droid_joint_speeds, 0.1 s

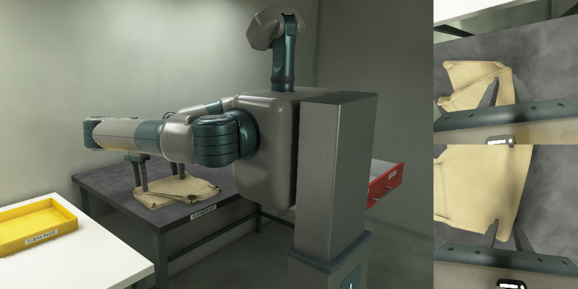R joints 87 20 -99 72 -83 85 -39, 679 -115 878, -15 0 -99, 99 0 -15, 40. L joints 86 15 -97 66 96 -86 -39, 690 74 878, -15 0 -99, 99 0 -15, 39. Torso joints 708. Base. Camera -490 783 1432, 69 -67 -27, -70 -71 -2

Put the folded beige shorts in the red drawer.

[0.00, -0.03, 0.00, -0.07, 0.04, 0.06, -0.04, 0.73, -0.02, 0.00, 0.02, -0.03, 0.04, -0.02, -0.03, 0.73, 0.000, 0.000, 0.000, 0.00]
